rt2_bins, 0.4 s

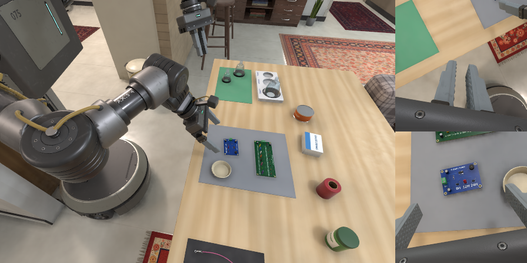R 678 -240 67, 63 -5 -78, -8 -100 0, 110. L 637 12 224, 27 -32 -91, -77 -64 0, 14. Camera 608 -630 536, 2 65 -76, 100 -2 1

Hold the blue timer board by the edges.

0 135 127 120 126 104 128 16 128 128 128 128 128 128 222
